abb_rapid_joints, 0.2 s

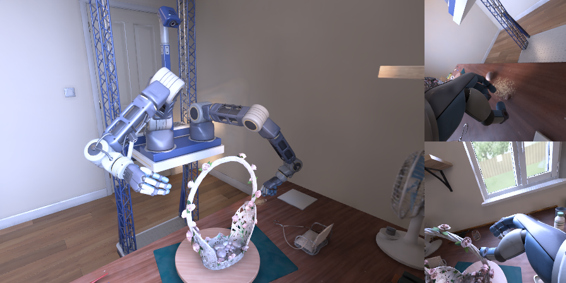R joints 15 56 -48 97 -66 -92 122, 721 -388 363, 38 82 -42, 91 -42 0, 36, tips 13 15 105, 20 63 105, 5 64 105, -9 34 56. L joints 3 82 -35 83 -117 -79 -4, 602 258 30, -3 -6 -100, 44 89 -6, 15, tips 14 -20 90, 14 -59 92, 5 -37 62, -8 -34 56. Torso joints 643. Camera 1270 -669 678, -74 61 -30, 64 77 0
T_ROB_R: MoveAbsJ [15.0,56.0,-47.6,97.1,-66.2,-92.3,121.8], vmax, fine, tool0;
T_ROB_R: g_MoveTo 36.0;
T_ROB_R: Set_thumb [12.7,14.9,104.6];
T_ROB_R: Set_index [19.8,63.2,105.4];
T_ROB_R: Set_middle [5.1,63.8,105.4];
T_ROB_R: Set_ring [-8.5,33.7,55.6];
T_ROB_L: MoveAbsJ [2.5,82.0,-35.5,82.7,-116.9,-78.9,-4.0], vmax, fine, tool0;
T_ROB_L: g_MoveTo 14.9;
T_ROB_L: Set_thumb [13.8,-20.3,90.3];
T_ROB_L: Set_index [13.9,-58.8,91.9];
T_ROB_L: Set_middle [5.0,-36.7,62.4];
T_ROB_L: Set_ring [-8.3,-33.8,55.5];
Set_torso [643.0];

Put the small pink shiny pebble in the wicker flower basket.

T_ROB_R: Set_thumb [12.8,14.9,104.6];
T_ROB_R: Set_index [19.8,63.1,105.4];
T_ROB_R: Set_middle [5.1,64.0,105.4];
T_ROB_R: Set_ring [-8.5,33.3,55.4];
T_ROB_L: MoveAbsJ [3.2,83.3,-34.6,82.9,-115.0,-77.7,-3.6], vmax, fine, tool0;
T_ROB_L: Set_thumb [13.8,-20.2,90.3];
T_ROB_L: Set_index [13.5,-58.9,91.9];
T_ROB_L: Set_middle [5.0,-36.7,62.5];
T_ROB_L: Set_ring [-8.3,-33.8,55.8];
